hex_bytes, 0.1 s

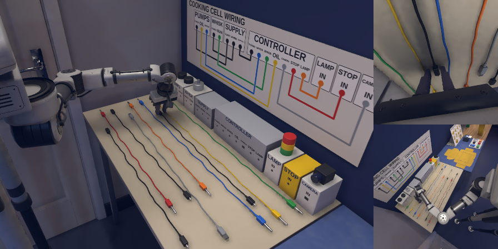R -117 694 1144, -20 94 29, -85 -2 -52, 24. Base. Camera 715, 0 56 83, 100 0 0

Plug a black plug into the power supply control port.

800800800800800800C7A800800800
